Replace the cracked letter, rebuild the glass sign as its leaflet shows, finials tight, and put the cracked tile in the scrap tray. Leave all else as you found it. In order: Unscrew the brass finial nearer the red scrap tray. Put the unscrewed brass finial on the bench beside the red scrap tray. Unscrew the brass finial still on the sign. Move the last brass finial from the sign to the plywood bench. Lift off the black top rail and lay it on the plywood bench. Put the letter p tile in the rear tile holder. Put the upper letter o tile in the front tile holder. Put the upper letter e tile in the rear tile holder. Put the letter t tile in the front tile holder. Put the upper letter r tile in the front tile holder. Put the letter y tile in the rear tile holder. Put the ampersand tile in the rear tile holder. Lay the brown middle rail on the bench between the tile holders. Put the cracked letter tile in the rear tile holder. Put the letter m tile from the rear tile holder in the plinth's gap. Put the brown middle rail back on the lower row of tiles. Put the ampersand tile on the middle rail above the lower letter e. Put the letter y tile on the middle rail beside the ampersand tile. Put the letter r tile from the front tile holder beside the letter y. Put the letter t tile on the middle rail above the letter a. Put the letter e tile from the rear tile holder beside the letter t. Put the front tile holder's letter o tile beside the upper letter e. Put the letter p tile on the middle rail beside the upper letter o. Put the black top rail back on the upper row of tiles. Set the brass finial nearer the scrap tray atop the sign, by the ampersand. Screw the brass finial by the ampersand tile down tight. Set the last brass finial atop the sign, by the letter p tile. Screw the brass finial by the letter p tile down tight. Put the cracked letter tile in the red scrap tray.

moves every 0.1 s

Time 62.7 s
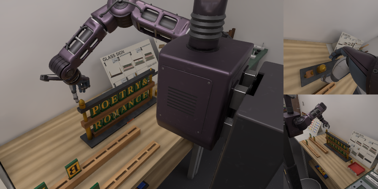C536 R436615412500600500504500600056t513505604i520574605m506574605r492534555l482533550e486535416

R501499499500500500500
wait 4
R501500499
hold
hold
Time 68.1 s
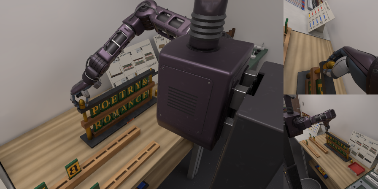C536 R436627413500600500400500490021t515521605i520555606m503555606r491536547l482535543e507547446

Rt498491499i500510499m500511499r500500503l501498502
Rt498493500m502508500r500499503l501498503
Rt498497500i500505500r500498506l500499504
R500499498500503499500i500501500m502501500r500500503l500499503
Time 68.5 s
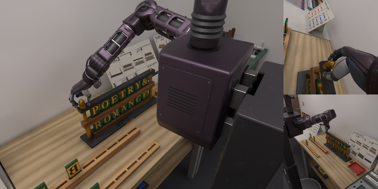C536 R436627414500600500400500490038t513513604i520564605m504564606r491534551l482533546e507547446

R500497498499521493500r500500503
R499496499499540487500i500499500r500500502l500500501
R498495499497551484500l500500501
R498494499494553484500r500500502l500500501e480507483
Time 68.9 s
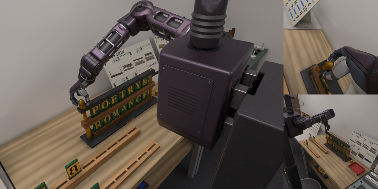C536 R436626414514599494408515535037t513515604i520564605m505564605r491534554l482533548e501546442

R500494501491554486500l501500501e485509487
R502496502489554488500r500500501l501500501e487503487
R502496502489554492500l501500502e490500489
R502497501491553495500l500500501e493500492
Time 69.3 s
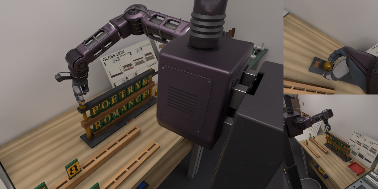C536 R436624414515593467460536584036t513515604i520564605m505564605r491534555l482533549e496548437

R503498500495554498500
R503499498498553499500e492494489
R504500498500553500500e491488486
R503499497501553500500e491490486
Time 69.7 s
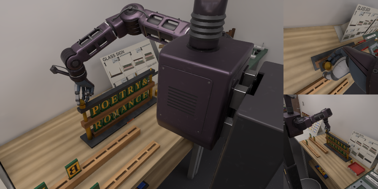C536 R436624414487591461528541587036t513515604i520564605m505564605r491534555l482533550e493546433

R503499497501553500500e492494488
R503499497500550499500e492493487
R502499498500533500500
Re497496495
